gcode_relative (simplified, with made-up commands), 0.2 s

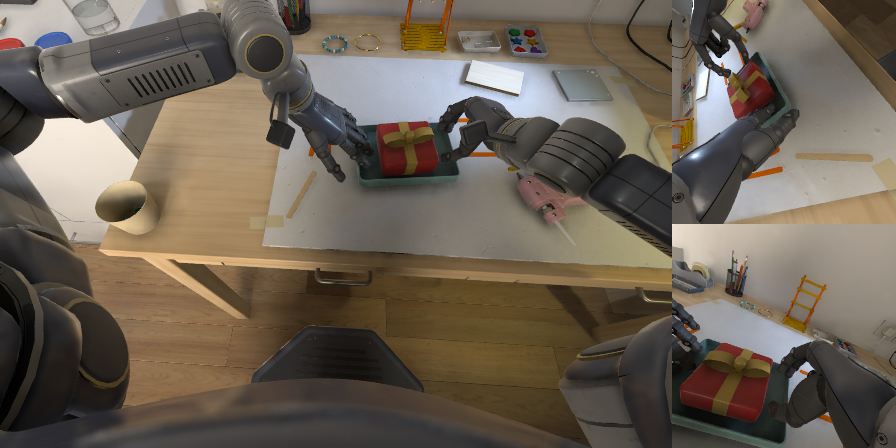R 499 -174 50, 26 30 -92, 96 -1 27, 42, tips 15 18 125, 24 75 125, 7 75 125, -10 40 66, -21 39 59. L 453 71 39, 6 32 -94, -20 93 31, 48, tips 68 -88 87, 34 -145 95, 6 -157 97, -23 -148 93, -49 -124 82. Camera 97 3 479, 46 3 -89, 6 -100 0

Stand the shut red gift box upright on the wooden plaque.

T1 G91 G1 X-0.1 Y1.6 Z-15.0 A0.0 B0.0 C0.0 S42.0
T2 G91 G1 X1.4 Y-4.3 Z-12.1 A0.0 B0.0 C0.0 S48.0
